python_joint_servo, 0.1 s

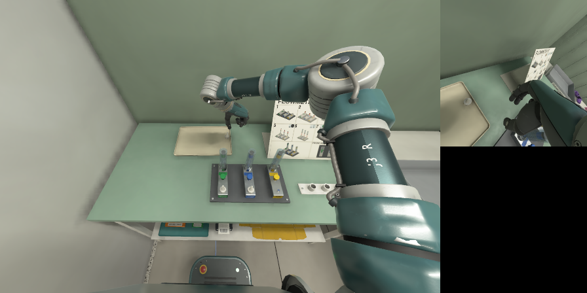R joints 106 11 -120 77 -98 91 -51, 625 -57 1042, 0 0 -100, 42 -91 0, 37, tips 15 21 125, 24 72 125, 6 73 125, -10 41 66, -21 38 59. Torso joints 767. Base. Camera 131 0 1484, 64 1 -77, 2 -100 0
arm.servo_j([1.845, 0.189, -2.095, 1.342, -1.709, 1.581, -0.894])
arm.gripper.move(0.037)
arm.move_thumb(0.015, 0.021, 0.125)
arm.move_index(0.024, 0.072, 0.125)
arm.move_middle(0.006, 0.073, 0.125)
arm.move_ring(-0.010, 0.041, 0.066)
arm.move_little(-0.021, 0.038, 0.059)
torso.move(0.767)
base.move(0.000, 0.000, 0.000)

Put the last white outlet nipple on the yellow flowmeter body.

arm.servo_j([1.799, 0.208, -2.096, 1.309, -1.868, 1.358, -1.198])
arm.move_index(0.024, 0.073, 0.126)
arm.move_little(-0.021, 0.039, 0.059)
